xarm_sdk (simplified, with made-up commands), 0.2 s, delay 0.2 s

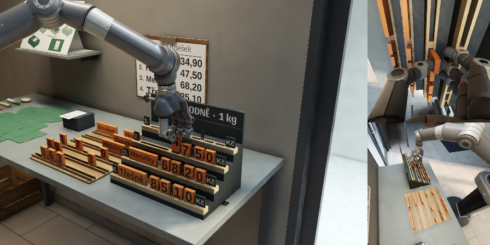R 678 -363 1036, 17 4 -99, 96 24 17, 8, tips 0 -1 171, 30 39 178, 0 30 179, -30 37 178. Camera -56 -1275 1517, 61 71 -34, 76 -65 0
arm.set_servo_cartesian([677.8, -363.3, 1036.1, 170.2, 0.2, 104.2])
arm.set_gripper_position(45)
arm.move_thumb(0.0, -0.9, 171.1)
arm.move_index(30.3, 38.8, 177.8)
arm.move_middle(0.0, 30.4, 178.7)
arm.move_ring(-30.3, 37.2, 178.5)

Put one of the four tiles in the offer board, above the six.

arm.set_servo_cartesian([676.7, -363.0, 1020.2, 170.2, 0.2, 104.1])
arm.set_gripper_position(0)
arm.move_thumb(0.0, 0.2, 170.5)
arm.move_index(30.3, 38.3, 178.4)
arm.move_middle(0.0, 26.9, 177.9)
arm.move_ring(-30.3, 36.9, 178.4)
